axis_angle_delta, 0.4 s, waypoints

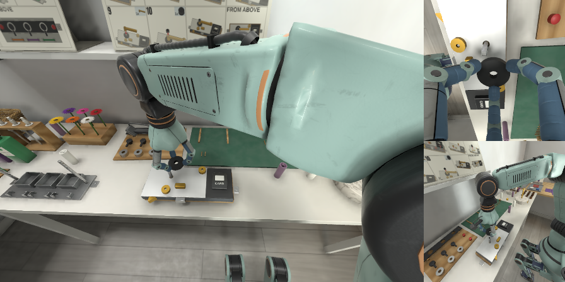R 357 336 122, 0 -1 -100, 85 -53 0, 40, tips 0 -29 146, 24 13 147, -25 14 147. Base. Head 3 45. Camera 104 214 468, 70 3 -71, 5 -100 0

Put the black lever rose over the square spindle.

position: -1.4 2.6 -0.3; rotation: 0.15 -0.01 0.99 2.4; gripper: 2.5; thumb: 0.0 0.9 -0.3; index: -1.3 -0.5 -0.5; middle: 1.3 -0.8 -0.5
base: 0.0 0.0 0.0
